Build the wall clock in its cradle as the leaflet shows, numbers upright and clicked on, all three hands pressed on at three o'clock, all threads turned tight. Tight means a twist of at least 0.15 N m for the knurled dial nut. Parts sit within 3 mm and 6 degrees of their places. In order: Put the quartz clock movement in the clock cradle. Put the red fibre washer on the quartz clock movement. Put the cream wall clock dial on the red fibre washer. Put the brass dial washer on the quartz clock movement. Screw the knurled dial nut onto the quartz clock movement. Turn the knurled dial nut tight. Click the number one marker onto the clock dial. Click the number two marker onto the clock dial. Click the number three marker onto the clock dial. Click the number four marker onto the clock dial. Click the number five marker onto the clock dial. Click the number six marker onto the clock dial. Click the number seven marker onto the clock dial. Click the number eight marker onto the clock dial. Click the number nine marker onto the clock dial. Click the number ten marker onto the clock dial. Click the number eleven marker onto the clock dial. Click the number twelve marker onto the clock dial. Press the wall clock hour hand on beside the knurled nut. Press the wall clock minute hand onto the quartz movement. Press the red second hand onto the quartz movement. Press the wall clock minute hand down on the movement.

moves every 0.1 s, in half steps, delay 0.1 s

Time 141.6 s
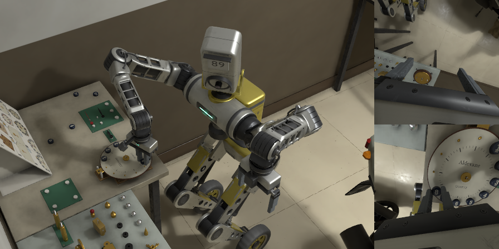C545 R462857552499600500417499556022e436789618 L553791463500600500563500423110e592765516

hold
hold
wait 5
R497506499
R497512499
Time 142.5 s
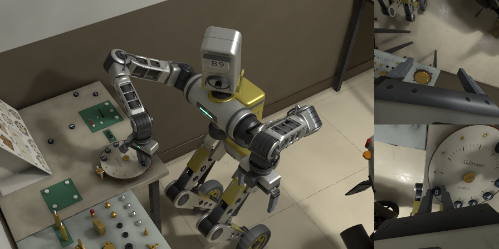C545 R463859551500600500417500556022e435790617 L553791463500600500563500423110e593765516

R500516500
R501518502
R498526507502500499500
R496536512506500498500
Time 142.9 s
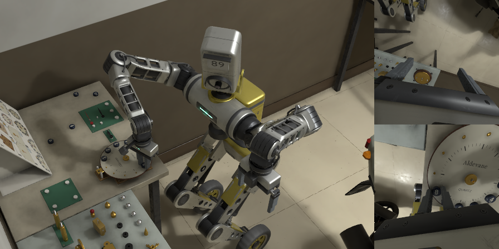C545 R462862551500600500417500556022e435791616 L553791463500600500563500423110e593765516

R494536513
R493530511
R496512506503500501500
R498498501501500502500
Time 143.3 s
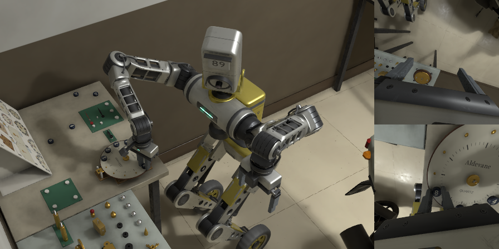C545 R463863552501600500417500556022e434792616 L554791463500600500563500423110e593765516

R497496499
R497496499
hold
hold
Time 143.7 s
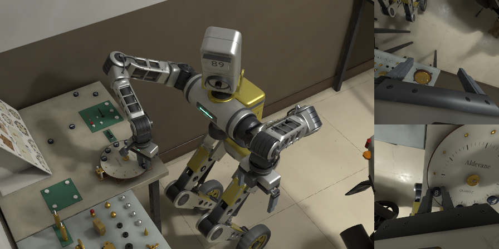C545 R463863552501600500417500556022e435792616 L553791463500600500563500423110e592765516

R497496499499502503510
hold
R500498500500500500500
hold
R500492500
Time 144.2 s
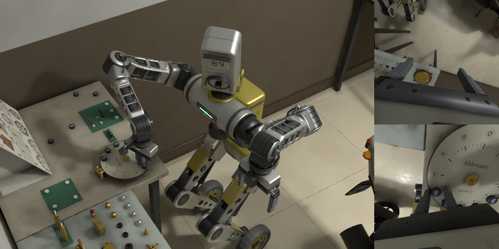C545 R462862551500600500418500557032e435792616 L553791463500600500563500423110e592765516

R498478501
R481464513
R453460535500502500500
R426466556500504500503
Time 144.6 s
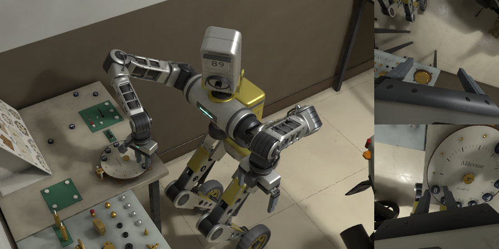C545 R461858552500600500418500557032e435790618 L553791463500600500563500423110e593765516

R409482569500504500500e482506590
R402494573501504502500
R400498574501504502500
R398500574500504500500
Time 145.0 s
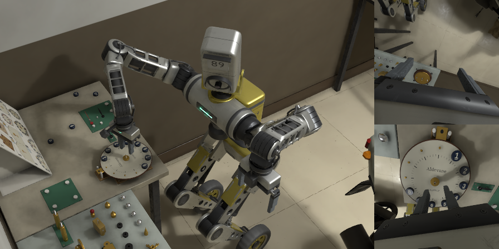C545 R443853566500600499419500559035e431792637 L553791463500600500563500423110e592765516

R398500574500504500500
R401500576502504499500e501522565
R400500574503504501500e505518558
R400500574501504502500e504520549
